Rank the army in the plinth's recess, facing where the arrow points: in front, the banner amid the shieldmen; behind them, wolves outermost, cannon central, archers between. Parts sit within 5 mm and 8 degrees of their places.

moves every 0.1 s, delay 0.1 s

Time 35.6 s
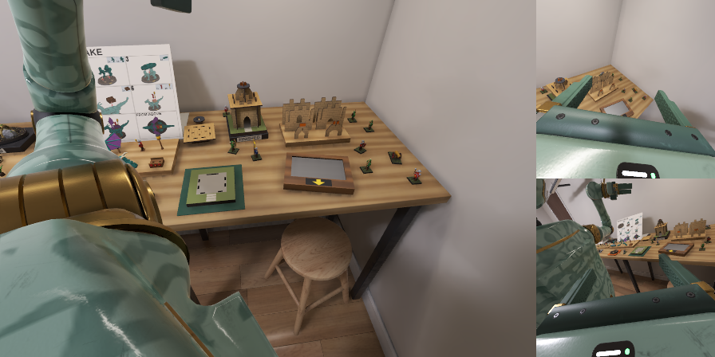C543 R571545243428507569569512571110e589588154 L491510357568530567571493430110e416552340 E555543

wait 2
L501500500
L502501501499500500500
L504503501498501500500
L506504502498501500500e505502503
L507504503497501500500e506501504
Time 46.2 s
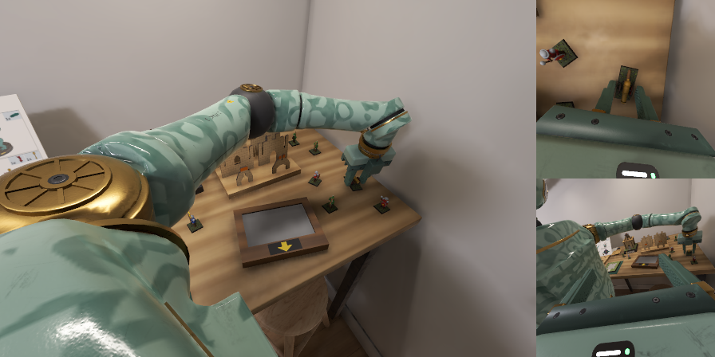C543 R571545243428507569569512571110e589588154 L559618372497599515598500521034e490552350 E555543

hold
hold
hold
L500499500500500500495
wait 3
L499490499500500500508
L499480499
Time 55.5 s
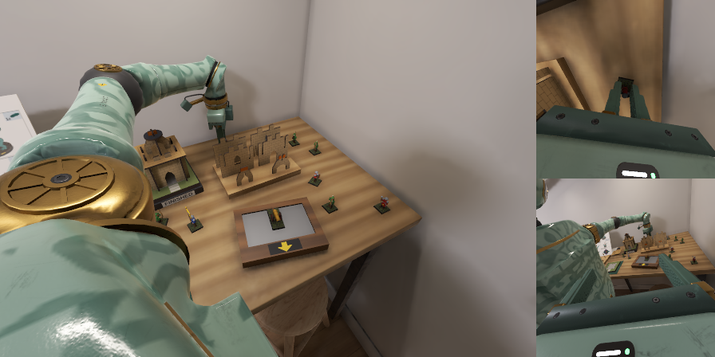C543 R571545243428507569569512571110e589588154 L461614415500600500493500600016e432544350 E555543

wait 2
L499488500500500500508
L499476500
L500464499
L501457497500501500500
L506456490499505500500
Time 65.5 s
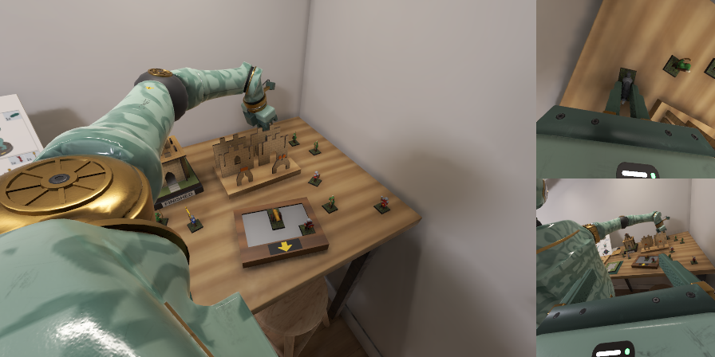C543 R571545243428507569569512571110e589588154 L497616427521596520569500427013e451547355 E555543

hold
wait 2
L499489500500500500508
L499477500
L499466499
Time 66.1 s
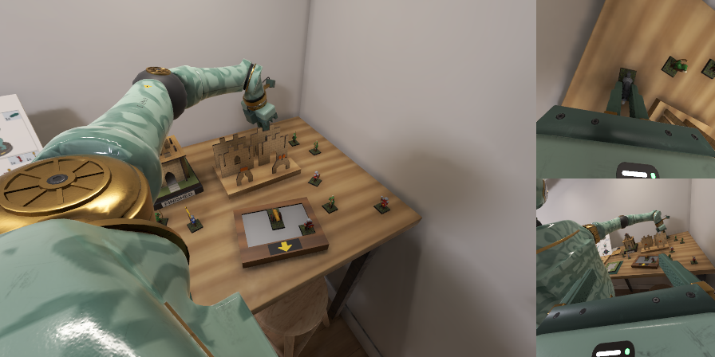C543 R571545243428507569569512571110e589588154 L497612427521596520569500427013e449545355 E555543

L500459497500499500500
L501457491500497500500
L504460483500494500500
L506466471500490500500
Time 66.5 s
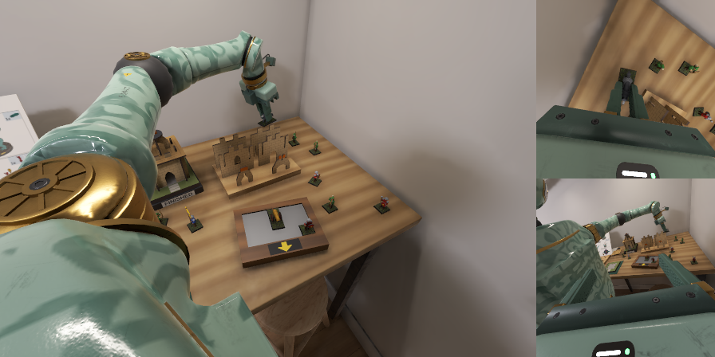C543 R571545243428507569569512571110e589588154 L498594424521596521572500431014e443539354 E555543

L509471459499487500500
L511477451499484500500
L512482448499482500500
L512488446499482500500
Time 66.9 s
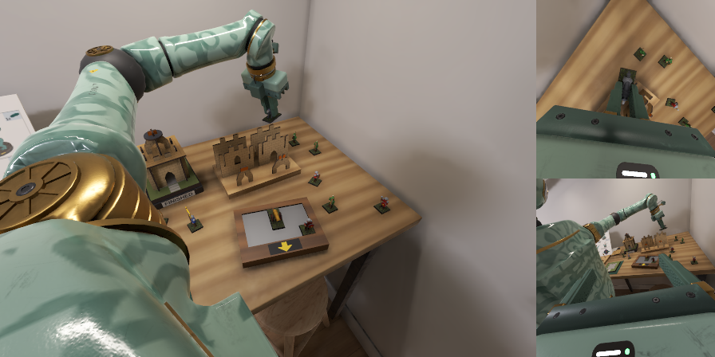C543 R571545243428507569569512571110e589588154 L503583404515595526586500449014e434537351 E555543

L513492445499482500500
L513495443499481500500
L513498443499481500500
L513502444499481500500e512496505
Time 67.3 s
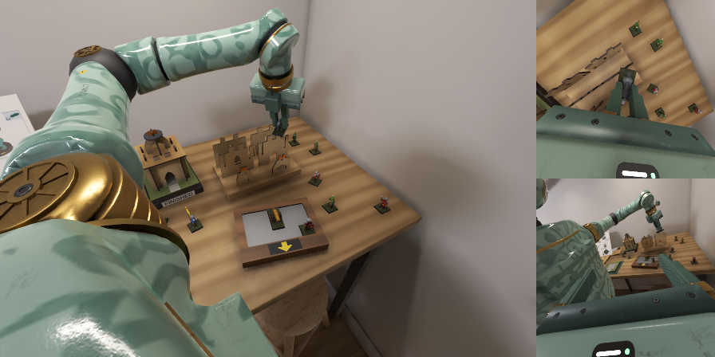C543 R571545243428507569569512571110e589588154 L508581380508595529597500475014e433537350 E555543

L513505444498481500500e516495506
L514509443499481500500e524495508
L513513443499481500500e528497509
L512518447499483500500
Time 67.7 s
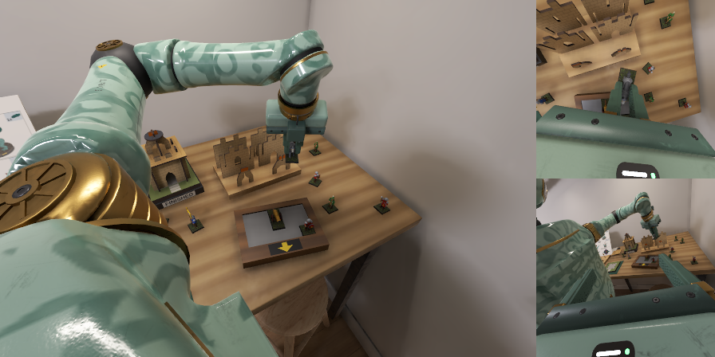C543 R571546243428507569569512571110e589588154 L514584356500595530600499503014e443535354 E555543

L511523453498484500500
L509526464498488500500
L505525476499493500500
L502520487499496500500
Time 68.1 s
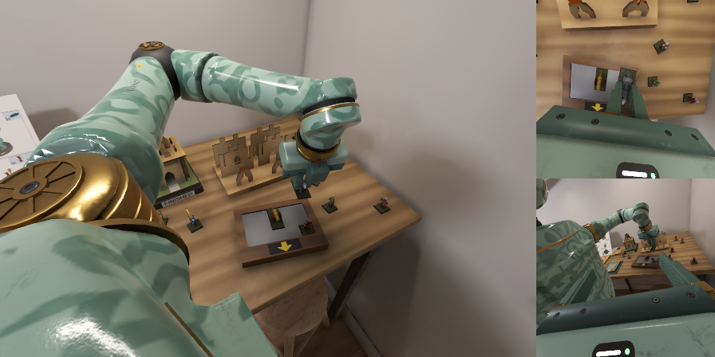C543 R571545243428507569569512571110e589588154 L517594341494596529598500521014e455538356 E555543

L501514495
L500507498
L500502499
hold
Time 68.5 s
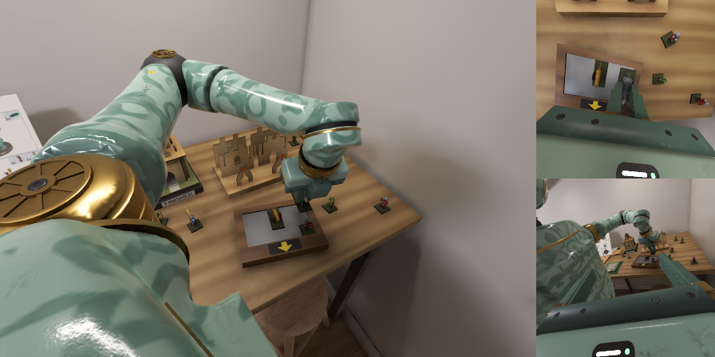C543 R571545243428507569569512571110e589588154 L517598339494596528597500523014e456540356 E555543

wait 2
L499503501498500499505
L499508502497500499500
L499515502496500499500
L500520501495500499500
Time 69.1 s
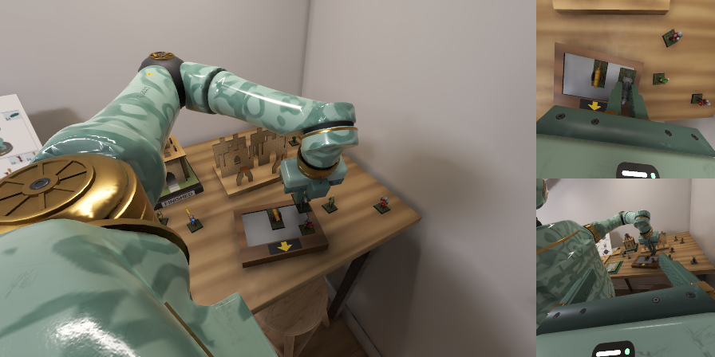C543 R571545243428507569569512571110e589588154 L517601340495597525597500523013e454542356 E555543

L500519501
L499515500
L499511500
L500507500
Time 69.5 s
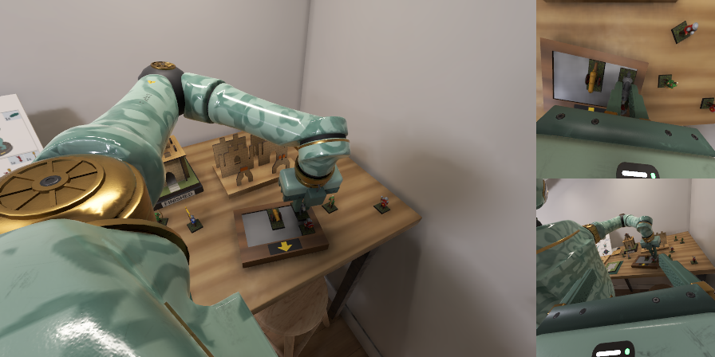C543 R571545243428507569569512571110e589588154 L517609340495598521597500523013e453545355 E555543

L500503500
L500501500
L501500501
L502500503501500500500
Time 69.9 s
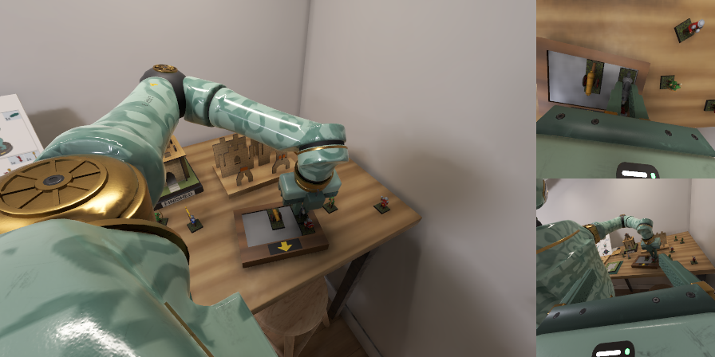C543 R571545243428507569569512571110e589588154 L517610340495598521597500523013e453546355 E555543

L501501502504500500500
L500502500507500501500
L500502499506500501500
L500502499
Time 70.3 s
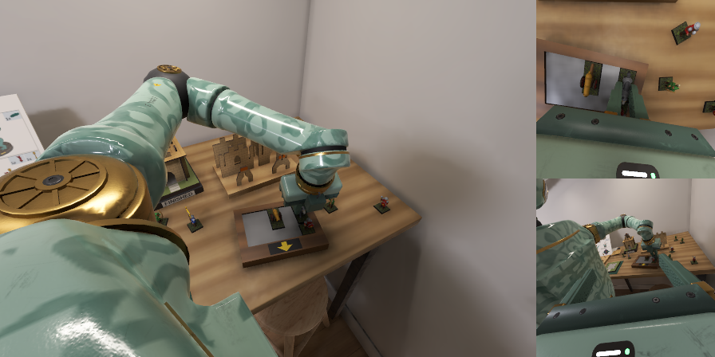C543 R571545243428507569569512571110e589588154 L518611341494596528597499523013e456546356 E555543

L500501500
hold
hold
L500500500499500500510
L500500500499500500506
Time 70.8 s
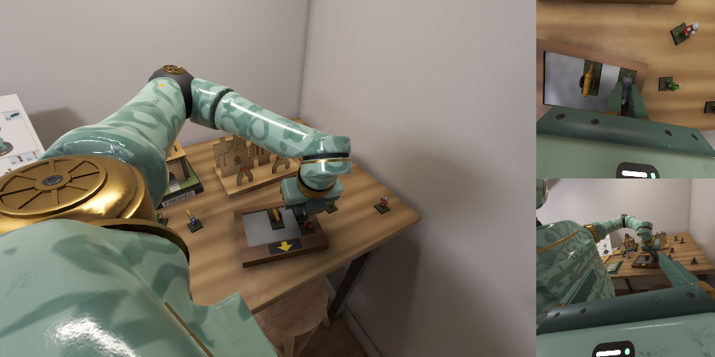C543 R571545243428507569569512571110e589588154 L518611341494596529597499523013e456546356 E555543

L500499500500500500500
hold
hold
hold
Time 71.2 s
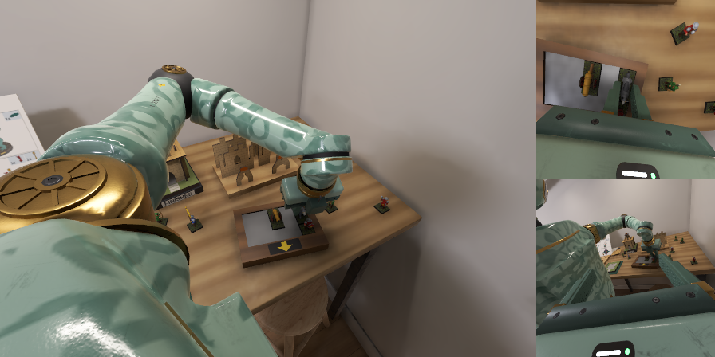C543 R571545243428507569569512571110e589588154 L518611341494596528597500523019e456546356 E555543

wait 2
L500489500
L500477500
L499464499
L499457500500500500513
L499457505499503501500
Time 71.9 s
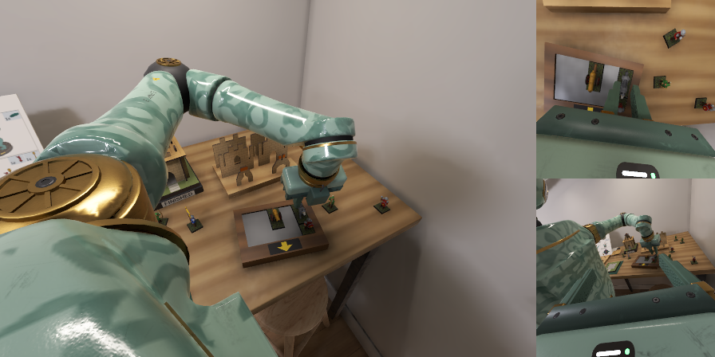C543 R571545243428507569569512571110e589588154 L518599341494596528597499523019e455540356 E555543

L500462514498507502500
L501468528497513503500
L501474542495520505500
L501482551495525507500
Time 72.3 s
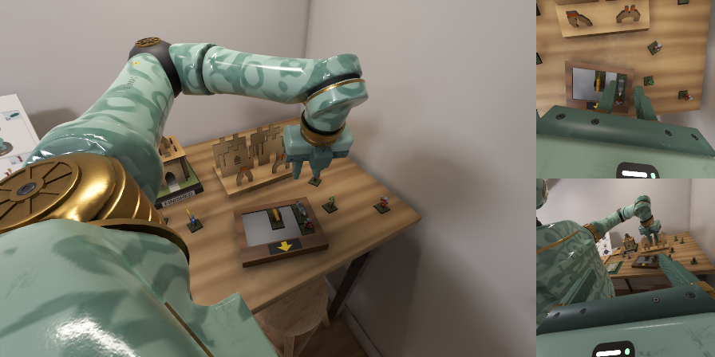C543 R571545243428507569569512571110e589588154 L518584350495597525600503508032e450534355 E555543

L502488556495528507500e496491499
L502494557496529508500e505490500
L503498559497529508500
L503503560498529509500
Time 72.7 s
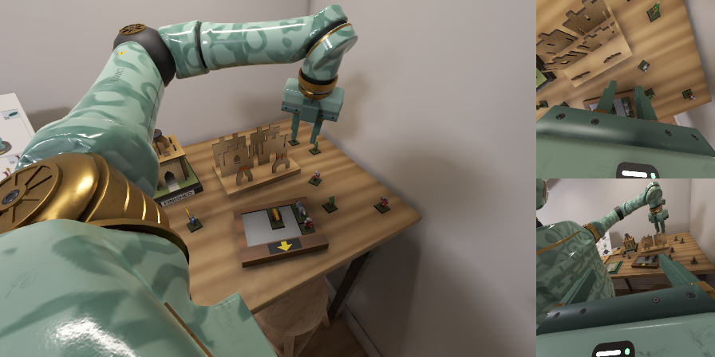C543 R571545243428507569569513571110e589588154 L519579374494598519593513466032e452530355 E555543

L502508559500528509500
L502514558501528509500
L502519555502527509500
L502526551503525508500
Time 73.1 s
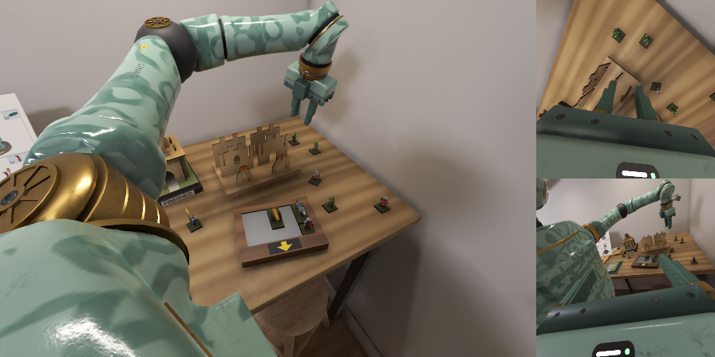C543 R571545243428507569569512571110e589588154 L520583400489597520569522431032e463530355 E555543

L502532546503522507500
L502535534503516506500
L501534521503510504500
L501528511502506501500
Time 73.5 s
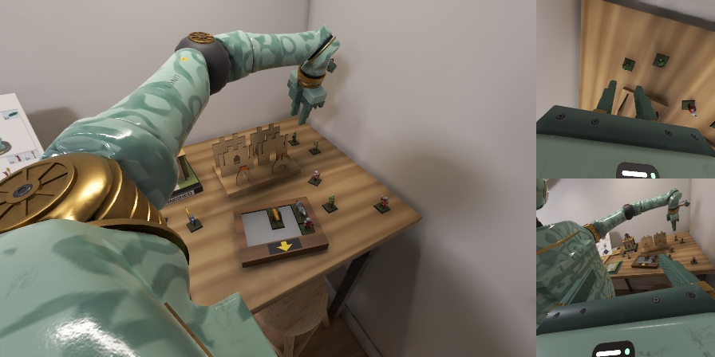C543 R571545243428507569569513571110e589588154 L521596417486596526545529415032e474537355 E555543

L500520505501503500500
L500511501
hold
hold
